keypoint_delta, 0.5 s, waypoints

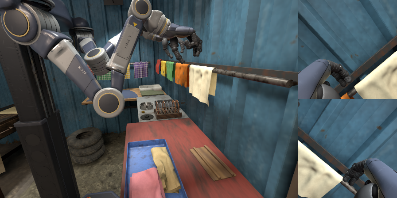R 154 10 571, 39 92 9, 89 -40 22, 46, tips 15 16 124, 24 77 125, 6 77 125, -10 41 66, -22 39 60. L 146 -6 795, 42 91 -1, -91 42 4, 45, tips 15 -17 124, 24 -77 125, 6 -77 125, -10 -40 66, -21 -39 60. Base. Camera 1290, -1 29 96, 100 5 0

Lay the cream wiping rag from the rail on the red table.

R572502523502501501508494503t500500500i500500500m500500500r500500500l500500500 L557519495505498501497501502t500499500i500500500r500500500l500500500 B500500500
